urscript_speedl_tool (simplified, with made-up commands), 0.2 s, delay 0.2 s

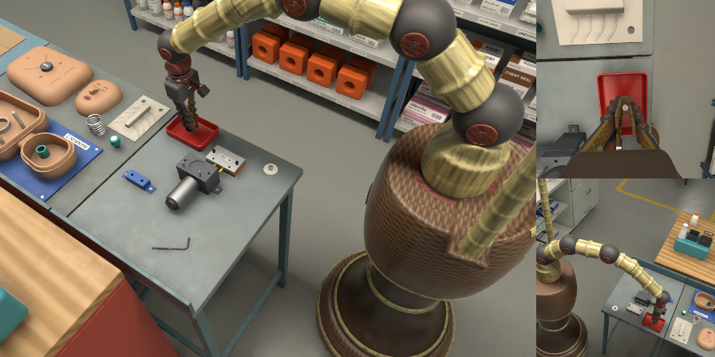R -241 966 911, 1 100 0, 54 0 84, 12. Base. Camera 1017, 0 81 58, 100 1 0

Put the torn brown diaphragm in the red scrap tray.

speedl(in_tool([-0.005, -0.001, 0.015, 0.00, 0.00, 0.00]), a=5)
rq_move(211)
set_base([0.000, 0.000, 0.00])
